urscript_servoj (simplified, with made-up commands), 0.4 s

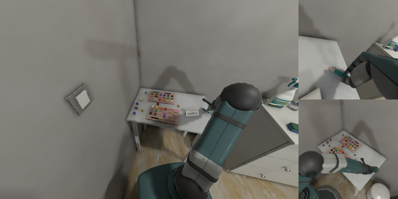R joints 46 34 106 1 25, 500 -423 34, 24 11 -96, 41 -91 0, 1, tips 15 33 124, 16 54 125, 7 43 70. Torso joints 530. Base. Camera 22 160 687, 72 -11 -68, -15 -99 0
servoj([0.8115, 0.5860, 1.8431, 0.0199, 0.4323])
rq_move(253)
set_thumb([0.015, 0.033, 0.124])
set_index([0.016, 0.054, 0.125])
set_middle([0.007, 0.043, 0.070])
set_torso([0.530])
set_base([0.000, 0.000, 0.0000])

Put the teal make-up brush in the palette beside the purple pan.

servoj([0.7403, 0.4058, 2.0032, 0.0500, 0.3841])
rq_move(255)
set_thumb([0.016, 0.042, 0.121])
set_index([0.018, 0.045, 0.122])
set_middle([0.007, 0.043, 0.066])
